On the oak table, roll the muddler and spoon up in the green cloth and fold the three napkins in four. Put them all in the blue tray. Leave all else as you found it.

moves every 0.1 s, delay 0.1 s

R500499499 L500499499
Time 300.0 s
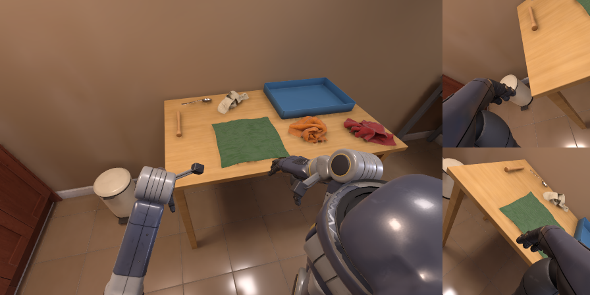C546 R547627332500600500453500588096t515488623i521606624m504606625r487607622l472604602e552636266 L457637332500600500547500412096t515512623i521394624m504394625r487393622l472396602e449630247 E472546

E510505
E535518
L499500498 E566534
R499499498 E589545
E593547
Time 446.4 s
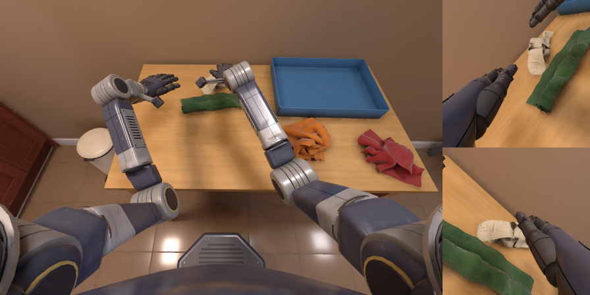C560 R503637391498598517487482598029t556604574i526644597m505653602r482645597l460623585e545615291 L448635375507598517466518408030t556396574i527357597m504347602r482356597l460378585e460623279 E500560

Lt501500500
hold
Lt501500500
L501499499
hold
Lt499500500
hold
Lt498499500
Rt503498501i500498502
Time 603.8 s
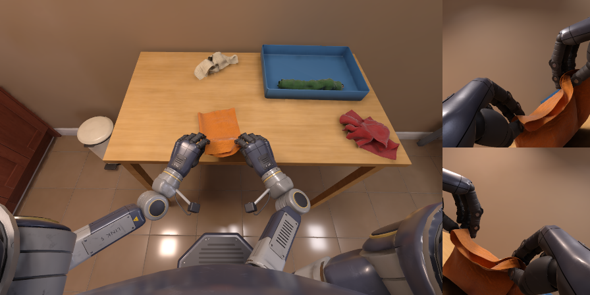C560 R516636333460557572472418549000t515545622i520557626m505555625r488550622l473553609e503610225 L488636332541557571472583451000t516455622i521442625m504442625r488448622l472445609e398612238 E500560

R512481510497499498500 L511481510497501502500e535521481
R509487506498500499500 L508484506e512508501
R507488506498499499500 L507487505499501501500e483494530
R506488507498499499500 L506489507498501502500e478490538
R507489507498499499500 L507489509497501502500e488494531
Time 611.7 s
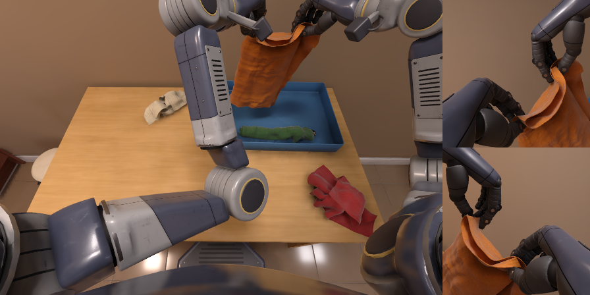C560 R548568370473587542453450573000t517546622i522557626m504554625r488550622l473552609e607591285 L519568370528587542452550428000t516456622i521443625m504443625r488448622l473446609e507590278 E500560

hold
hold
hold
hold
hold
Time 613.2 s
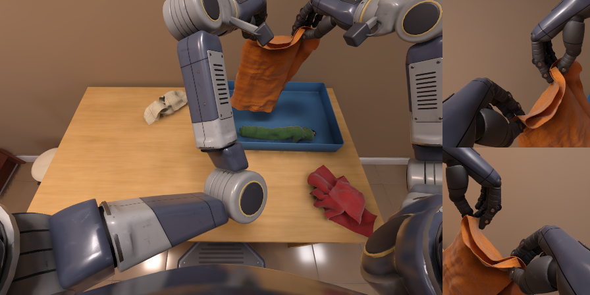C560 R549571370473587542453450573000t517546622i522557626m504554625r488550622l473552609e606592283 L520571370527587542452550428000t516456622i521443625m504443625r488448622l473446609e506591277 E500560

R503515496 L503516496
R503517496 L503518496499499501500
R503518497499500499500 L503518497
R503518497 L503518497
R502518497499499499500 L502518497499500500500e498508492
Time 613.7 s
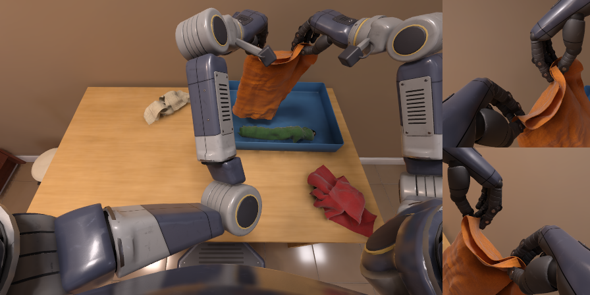C560 R551581369474588541453452574000t517546622i522557626m504554625r488550622l473552609e605599278 L523581369526588540452548426000t516456622i521443625m504443625r488448622l473446609e504597273 E500560

R501517498 L500517498499500501500
R500515500499500500500 L500516500
R499514502 L499515502499500500500
R499513506499500499500e499502499 L499513505499500500500
R499513509 L499514508
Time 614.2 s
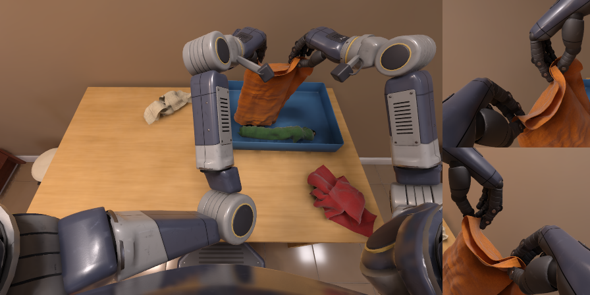C560 R552590369474588539452453574000t517546622i522557626m504554625r488550622l473552609e602604275 L523590369526588539452547426000t516456622i521443625m504443625r488448622l473446609e502602269 E500560

R499513511 L498514511
R499514511 L498513512499500500500
R499514512500501499500 L499514513499500501500
R498515513499500499500 L499515513
R498516515499500499500 L498515515
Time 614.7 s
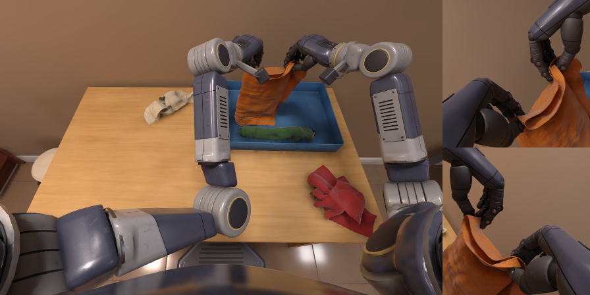C560 R552598376475589538451455575000t517546622i522557626m504554625r488550622l473552609e600605276 L524599376524589538451545425000t516456622i521443625m504443625r488448622l473446609e500603272 E500560

R498516517499500499500 L497516517499500501500
R498517519499500499500 L497517518e498495512
R498517519 L498517519499500500500
R498516519500501499500 L498517519
R498515519 L497516519
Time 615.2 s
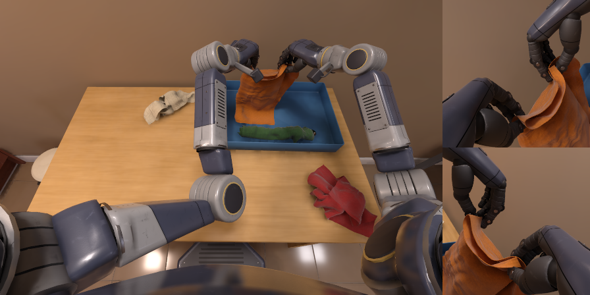C560 R552609387476590536451457576000t517546622i522558626m504554625r488550622l473552609e597605281 L523608387524590535451543424000t516456622i521443625m504443625r488448622l473446609e498602278 E500560

R497515518500500499500e495494512 L497516518500500501500
R497516518 L497516517
R498517518500500500500 L497516518
R497517519 L497517519
R497517519 L497517519
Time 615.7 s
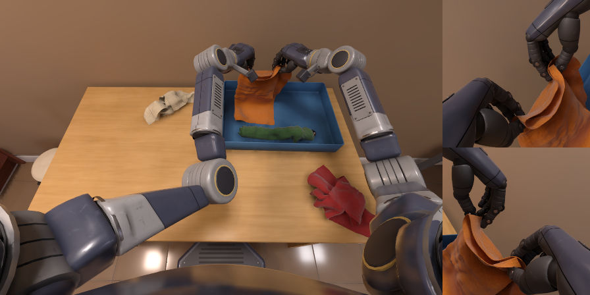C560 R551618398477591535451458576000t517546622i522558626m504554625r488550622l473552609e593603287 L522618398523591535450542424000t516456622i521443625m504443625r488448622l473446609e493600285 E500560

R497516518 L497517518
R497514516 L497515516
R498512514 L497512514
R498509510 L498508510
R498505505 L498504505
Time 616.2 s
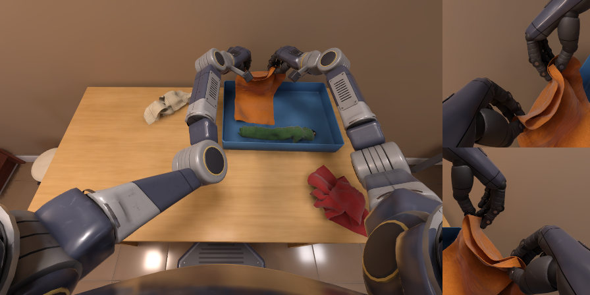C560 R550627408477591535451458576000t517546622i522558626m504554625r488550622l473552609e587601294 L521627408523591535450542424000t516456622i521443625m504443625r488448622l473446609e488597293 E500560

R499501501 L498502501
R500499499 L499500499
hold
hold
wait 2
R498501495 L498501496
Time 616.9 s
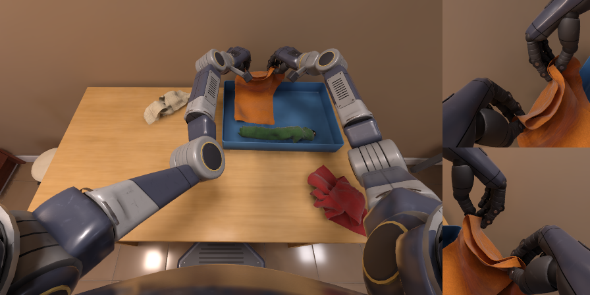C560 R550628409477591535451458576000t517546622i522558626m504554625r488550622l473552609e586600296 L521628409523591535450542424000t516456622i521443625m504443625r488448622l473446609e487596295 E500560

R498503492501500500500 L497504493501500499500
R498506488501500501500 L497506490
R496508486501500501500 L497507488501500499500
R496509484502500501500 L496510487502500499500
R496510483502500501500e502512485 L496511487502500499500e502511488
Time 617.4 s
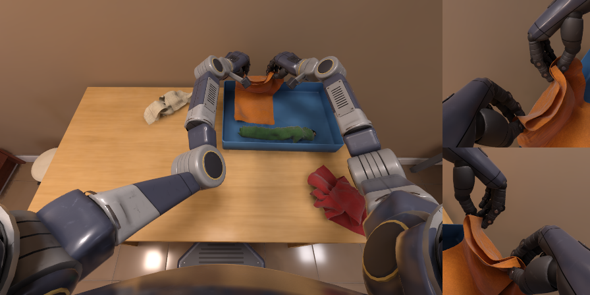C560 R549631405476590537451456576000t517546622i522558626m504554625r488550622l473552609e586605291 L520631405524590536451544425000t516456622i521443625m504443625r488448622l473446609e487600291 E500560

R497512483502500501500 L496511486502500499500
R497512482502500501500 L496512485502500499500
R496514480502500501500 L496515484502499498500
R497515479502500501500 L497515483502500498500
R497515479502500502500 L496516484502500498500
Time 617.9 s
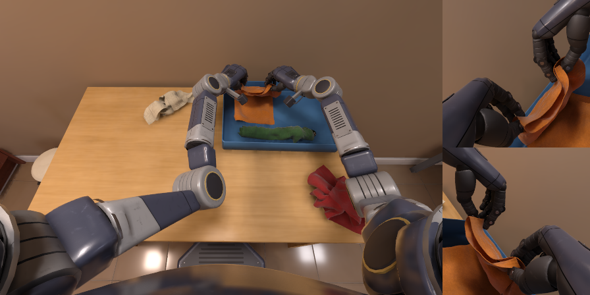C560 R548638396474588540452452574000t517546622i522558626m504554625r488550622l473552609e586613281 L519638398526588540452548426000t516456622i521443625m504443625r488448622l473446609e487608282 E500560

R497515481503500502500 L496516485503500498500
R497514484503500501500 L497515486
R497514486502500501500 L498514488502500499500
R498514487502500502500 L498514490502500498500
R498514488 L498515490502500499500
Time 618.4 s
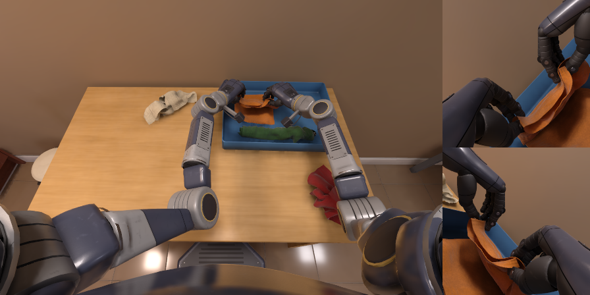C560 R546647387472585545454447571000t517546622i522557626m504554625r488550622l473552609e582622270 L518647391529585544454552429000t516456622i521443625m504443625r488448622l473446609e483616274 E500560

R498514489502499501500 L498514490502500499500
R498513489502499501500 L498513491502500498500
R499512491501500501500 L498512492502500499500
R499509493501500501500 L498510493502500499500
R499507494501500501500 L499506495
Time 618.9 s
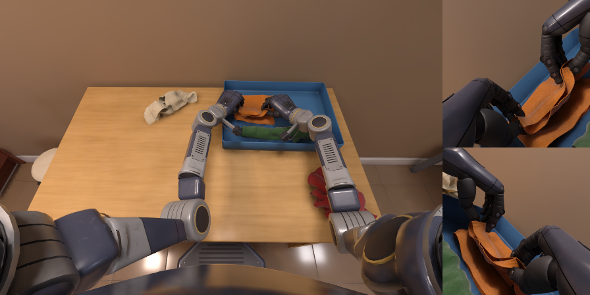C560 R546655381469583547455444569000t517545622i522557626m504554625r488550622l473552609e577626264 L517655387530583547455556431000t516456622i521443625m504443625r488448622l473446609e479621269 E500560

R499504496 L499504497
R499502497 L499502498
R499500498 L499500498
Le503498501
hold
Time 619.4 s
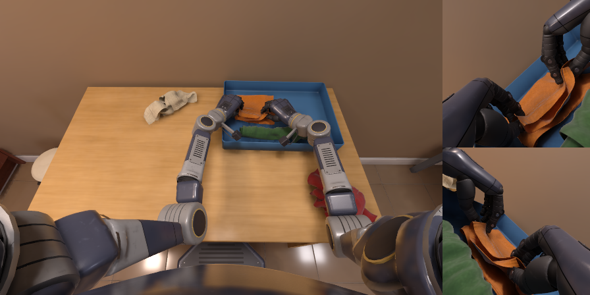C560 R546657380468582548456443569000t517545622i522557626m504554625r488550622l473552609e575627262 L517657385531582548455557431000t516456622i521443625m504443625r488448622l473446609e477622268 E500560

hold
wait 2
L499499500
hold
hold
R499499499501500500500
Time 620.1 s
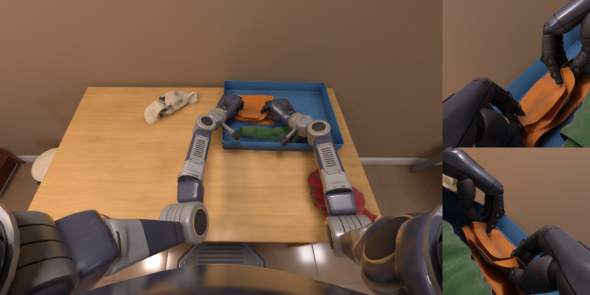C560 R546657380469582548455443569000t517545622i522557626m504554625r488550622l473552609e575626262 L517657386531582548455557431000t516456622i521443625m504443625r488448622l473446609e478621268 E500560

hold
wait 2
Rt502520490i498483493 Lt502480490i499515494
R500499499t500511495i498489496m500497498r500503500l499503500 L499499499501500500500t501488495i499510496m500504498r500497500l499497500
Rt499497500i499497498m500503500r500507500l500505500 Lt499502500i499502499m500499500r500494500l499494500
R500499498t498490502i499501499m500505500r500509500l499509500 L499499498t499511502i500497500m500496501r500491500l501494500
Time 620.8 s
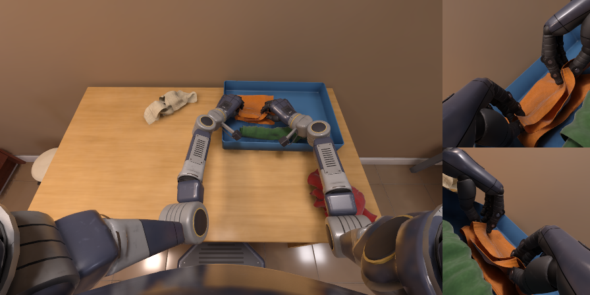C560 R546657380468582548455442568000t517545622i522558626m504554625r488551622l473552609e575627262 L517657386531582548455557431000t516456622i521443625m504443625r488447622l473446609e478621268 E500560

Rt499485502i499505499m500509500r500509500l500507500 L499499498501500499500t499514502i500495500m500494501r500492500l501493500
R500499498501500500500t499487502m500505501r500505500l500507500 L498499498t499512502m500496501l500495500
R500499498t500491501i500506501m500506501r500506500l500507500 Lt499508501i500495500m500496500r500496500l499494500
R500499498501500501500i500504500r500505500l500506500 L498499498t500504500i500496500r500496500l500495500
R501498497i500503500m500503500l500504500 L498499496501500499500m500497500l500496500
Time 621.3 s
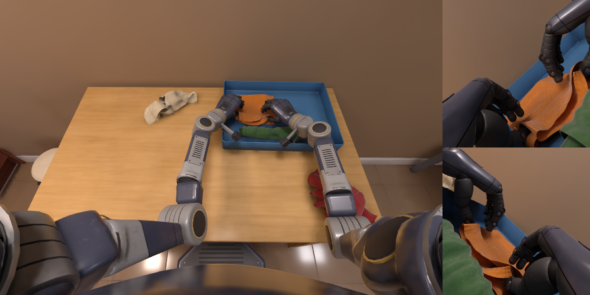C560 R546657379468581549456442568017t515530624i521563625m504562625r488562622l473564609e575627261 L517657385532581549456559432017t515470625i521438625m504437626r487437622l472436609e477622268 E500560

R502497495501500501500t500498500i500503500m500503500r500503500l500503500 L497498495t500502500i500497500m500497500r500497500l500497500
R503496492502499501500m500502500 L496496493502501499500
R503495491t500498500m500502500r500502500l500502500 L495495492t500502500i500498500r500498500l500498500
R504493490501499500500 L494495491501501499500
R505493490501499500500t500498500i500501500m500501500r500502500l500502500e502501493 L494493491501501499500t500502500i500499500m500499500l500498500
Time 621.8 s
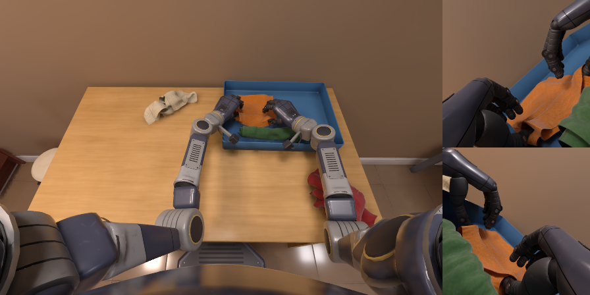C560 R548656377466579551456439566024t515527625i521567625m504567625r488567622l473569609e573628258 L516656383533580551456561434024t515473624i521433625m504433625r487433622l472431609e475624265 E500560

R505492490m500501500r500501500 L493492491r500499500
R505490490i500502500m500501500r500501500 L493491491i500499500m500498500r500499500
R505487490m500501500l500501500 L493489490
R506485490t500499500m500501500r500501500l500501500 L493486489t500501500i500499500r500499500l500499500
R507484489 L493485489
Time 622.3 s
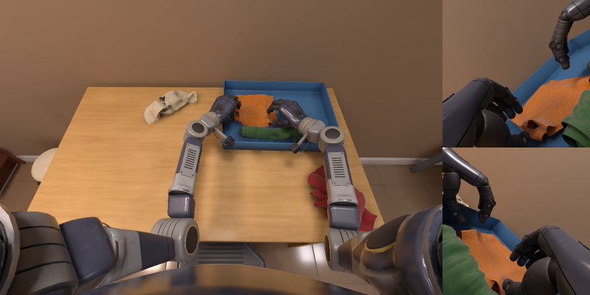C560 R551651372466579551456439565028t515525624i521568625m504568625r488569622l473571609e573629254 L512652378534579551456561435028t515474624i521432625m504432625r487431622l472429609e473626260 E500560

R508483490 L491485490t500502500i500499500m500499500r500499500l500498500
R510483492 L490484491r500499500
R511483493500501500500 L490483492500499500500t500502500i500498500m500498500r500498500l500498500e501500495
R514482494498502499500 L487482493498498501500
R518481494497504498500 L485480493497496502500t500502500i500498500m500498500r500498500l500498500
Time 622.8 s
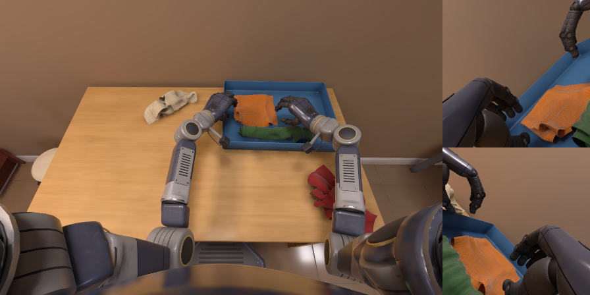C560 R557642367466579551456439566029t515525624i521569625m504569626r488570622l473571609e572629251 L508643373534579551456561434031t515476624i521430625m504430625r487430622l472427609e471628255 E500560

R520480494496506498500 L483478493496494503500
R521480495495506497500 L482479493495494503500t501503500i500498500m500498500r500498500l500498500
R520481496495506497500 L483480494495494502500i500498500
R518483496496506498500e514495502 L485482495496494502500t500503500i500497500m500498500r500497500l500498500
R513488497497504498500 L489487496497496502500i500498500m500498500
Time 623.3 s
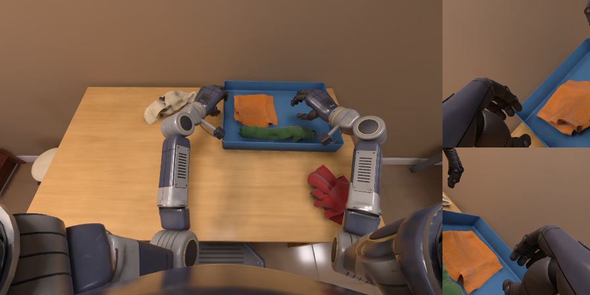C560 R568632365475584548461446575029t515525624i521569625m504569626r488570622l473571609e576628252 L498632370525584548461554425037t515479624i521428625m504427626r487427622l472425609e473627254 E500560

R508492498498503498500 L492492497497497501500t500501500
R503496499 L495495498
R500498499
R498499499500500500500
hold
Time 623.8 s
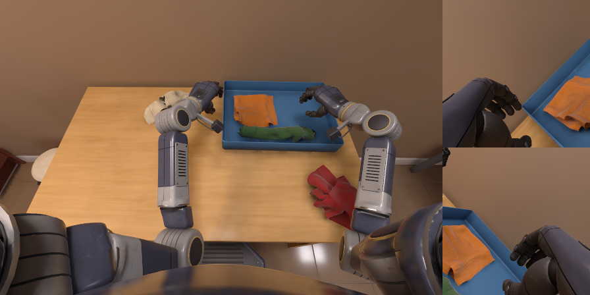C560 R573628364479586546463450578029t515525624i521569625m504569626r488570622l473571609e580627252 L495628369522587545464550421040t515481624i521426625m504426626r487425622l472424609e476626255 E500560

hold
hold
R502501499500497500500t500496500i500504500m500504500r500504500l500504500
R506503499500494500500
R509504499501492500500t500493500i500507500m500507500r500507500l500507500
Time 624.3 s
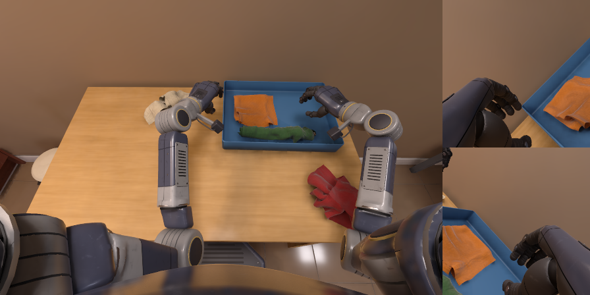C560 R574629364478586545461450577032t514523624i521571625m504571626r488572622l473573609e581626252 L495628369522587545464550421040t515481624i521426625m504425626r487425622l472424609e476626255 E500560

R511505499501490501500t501497500i500503500m500503500r500503500l500503500
R513506498501489501500t501493500i500507500m500507500r500507500l500507500
R514507498501488500500t500497500i500503500m500503500r500502500l500502500
R514508499501487500500t500492500i500508500m500508500r500507500l500506500
R514507499501486501500t500497500i500502500m500502500r500502500l500502500
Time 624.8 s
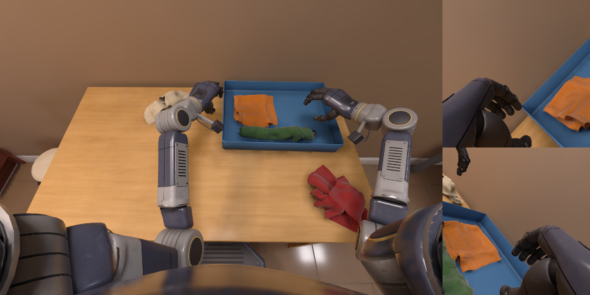C560 R580633363468585541447448567048t515516625i521578625m504579626r487579622l473581610e588622256 L495628369522587545464550421040t515481624i521426625m504425626r487425622l472424609e476626255 E500560

R514507499501487501500t500491500i500508500m500508500r500508500l500508499
R514506499501488501500t500497500i500502500m500502500r500503500l500503500
R512506499500489501500t500491500i500509500m500509500r500509500l500506499
R509504499500491500500t500497500i500503500m500503500r500503500l500503500
R506502499500494500500t500491500i500509500m500509500r500509500l500506498
